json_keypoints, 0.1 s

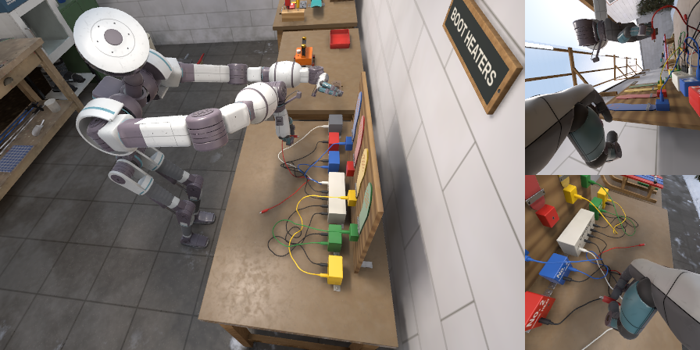R 760 67 151, 27 36 -89, -11 -91 -40, 0, tips 25 46 133, 28 71 135, 9 55 79. L 979 256 253, 81 -58 -7, 44 69 -57, 11, tips 24 -36 133, 26 -80 135, 9 -54 93. Base. Camera 874 -929 1127, -18 60 -78, 98 14 -11
{"right": {"points": [727.1, 23.3, 257.5, 760.6, 76.1, 154.5, 758.5, 57.9, 146.5], "thumb": [25.1, 45.7, 133.0], "index": [27.7, 70.9, 135.3], "middle": [8.9, 55.5, 78.7]}, "left": {"points": [881.2, 325.3, 261.3, 985.6, 266.7, 243.7, 971.9, 245.3, 261.3], "thumb": [24.1, -36.0, 132.8], "index": [26.1, -80.2, 135.1], "middle": [8.9, -54.3, 92.7]}, "base": [0.0, 0.0, 0.000]}

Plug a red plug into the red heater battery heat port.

{"right": {"points": [771.0, 50.8, 216.9, 806.0, 104.0, 114.7, 803.8, 85.9, 106.5], "thumb": [26.9, 57.4, 127.6], "index": [29.6, 59.0, 128.9], "middle": [8.9, 55.3, 78.9]}, "left": {"points": [881.4, 325.0, 261.3, 985.8, 266.5, 243.5, 972.0, 244.8, 261.3], "thumb": [24.2, -35.7, 132.9], "index": [25.4, -80.0, 135.0], "middle": [8.9, -54.3, 92.8]}, "base": [0.0, -0.1, 0.000]}
